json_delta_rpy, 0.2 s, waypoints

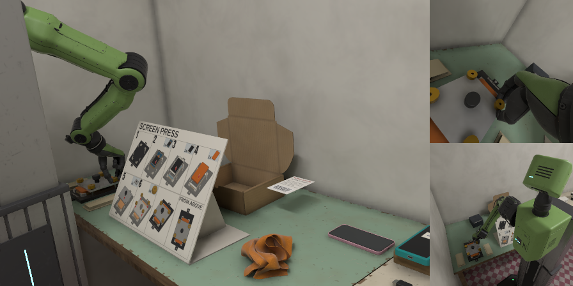R 171 -473 49, -1 2 -100, 11 -99 -2, 21, tips 10 29 123, 24 66 125, 6 65 125, -11 43 55. Base. Camera -1096 345 528, 66 -70 -26, -74 -66 -10

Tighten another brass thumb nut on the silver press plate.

{"arm": {"position": {"x": 1.9, "y": 0.6, "z": -0.2}, "rotation": {"roll": 0.0, "pitch": 0.0, "yaw": -0.5}, "grip": 0.17, "thumb": {"thumb_x": 5.0, "thumb_y": 3.0, "thumb_z": 1.0}, "index": {"index_x": 0.0, "index_y": -2.0, "index_z": 1.0}, "middle": {"middle_x": 0.5, "middle_y": -2.7, "middle_z": 0.9}, "ring": {"ring_x": 1.0, "ring_y": -3.0, "ring_z": 11.0}}, "base": {"forward": -0.1, "left": 0.0, "turn_left": 0.0}}
